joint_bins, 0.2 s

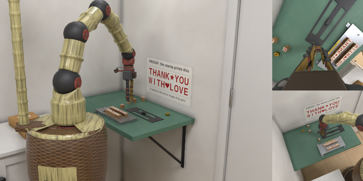R joints 22 22 32 81 0 44 79, 600 -230 86, 0 -1 -100, -98 19 0, 21. Torso joints 257. Camera -1448 -416 723, 96 7 -28, 7 -100 1

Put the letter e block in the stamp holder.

116 110 136 149 129 116 185 20 128
